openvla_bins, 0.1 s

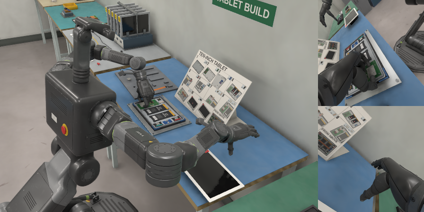R 326 146 1196, 36 65 67, 72 -65 24, 96, tips 15 -12 123, 21 106 124, 4 106 125, -13 107 122, -28 104 102. L -86 -4 1582, -6 80 60, -48 -55 69, 19, tips 17 -23 107, 17 -69 109, 7 -45 65, -10 -42 57, -22 -41 52. Base. Camera 878, 1 -84 -55

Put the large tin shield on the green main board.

128 128 128 128 128 128 255 128 128 128 128 128 128 128 128 128 128 128 128 128 128 128 128 128 128 128 128 128 47 128 130 129 127 126 130 128 128 128 128 128 128 128 128 128 128 128 128
